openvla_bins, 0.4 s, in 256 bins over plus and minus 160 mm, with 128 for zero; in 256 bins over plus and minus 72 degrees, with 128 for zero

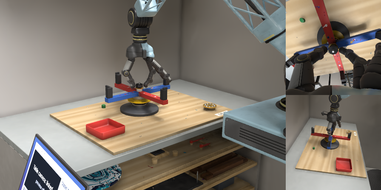R -14 -53 1612, -1 96 29, 95 -8 32, 36, tips 0 -31 176, 30 124 157, 0 28 178, -30 124 157. Camera 559, 0 -96 -29

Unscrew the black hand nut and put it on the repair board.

128 128 128 128 150 135 39 128 133 128 128 128 128 128 122 128 128 128 128
